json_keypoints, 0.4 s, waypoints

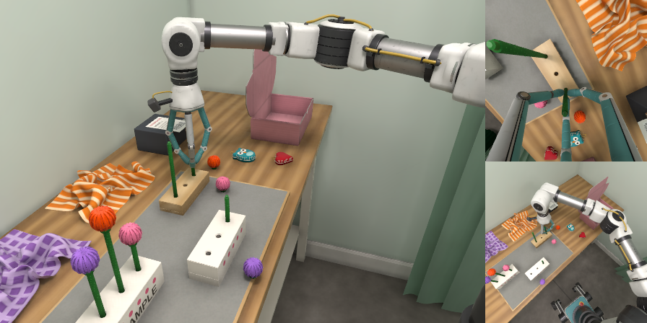R 689 -77 901, 0 0 -100, 63 -77 0, 8, tips 0 -12 199, 9 5 199, -8 5 199. Camera 205 543 1362, 41 -75 -51, -88 -48 -1
{"arm": {"points": [688.6, -77.4, 1021.0, 679.8, -66.5, 901.0, 697.4, -88.0, 900.9], "thumb": [0.0, -11.6, 199.4], "index": [8.6, 4.9, 198.7], "middle": [-8.0, 5.0, 198.9]}}

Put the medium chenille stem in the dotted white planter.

{"arm": {"points": [689.1, -78.1, 1018.5, 682.7, -70.2, 898.5, 695.4, -85.7, 898.5], "thumb": [0.0, -1.9, 195.2], "index": [-3.8, -2.3, 193.1], "middle": [4.2, -2.6, 192.9]}}
